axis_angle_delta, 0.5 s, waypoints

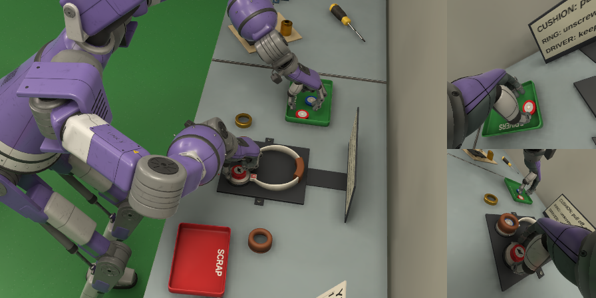R 448 -25 39, 0 0 -100, 71 71 0, 48, tips 15 15 124, 24 78 126, 6 78 125, -10 40 66. L 589 235 49, 0 0 -100, -96 -27 0, 45, tips 15 -18 124, 24 -78 125, 6 -78 125, -10 -40 66. Base. Camera 556 -1113 1274, -9 68 -73, 99 17 3

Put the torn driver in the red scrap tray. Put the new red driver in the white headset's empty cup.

right position: 0.0 0.0 0.0; gripper: 4.8; thumb: 0.0 0.0 0.0; index: 0.0 0.0 0.0; middle: 0.0 0.0 0.0; ring: 0.0 0.0 -0.1
left position: 0.1 0.1 -2.9; rotation: 0.36 -0.25 -0.90 0.1; gripper: 4.6; thumb: 0.0 0.2 0.0; index: 0.0 0.1 0.0; middle: 0.1 0.1 0.0; ring: 0.0 0.0 0.1
base: 0.0 0.0 0.0
